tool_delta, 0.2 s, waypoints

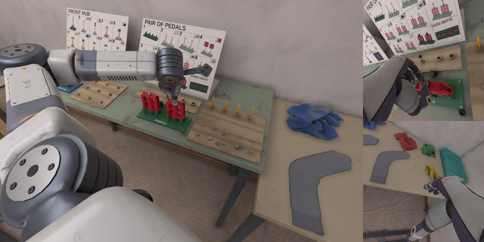R 574 280 -151, 0 100 0, 74 0 68, 96, tips 15 -12 123, 21 106 124, 4 106 125, -13 107 122, -28 104 102. L -26 422 518, 0 100 0, 11 0 -99, 6, tips 18 -32 106, 18 -62 108, 6 -45 64, -10 -42 58, -22 -41 52. Base. Head 47 46. Camera 534, 0 72 70, 100 0 0

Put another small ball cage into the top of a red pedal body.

R500500500t500500500 L500500511500500500496t500499498i501504498m500500500r500501501l500500500 B500500500
